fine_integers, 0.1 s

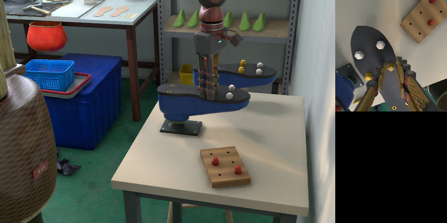R 560 352 155, 0 0 -100, -23 -97 0, 25. Camera 907 -718 697, -36 80 -48, 92 40 -3
55975,35238,15530,-31162,3699,-41,2511

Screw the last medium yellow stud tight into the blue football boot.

55890,35214,15333,-31170,3787,-28,1515
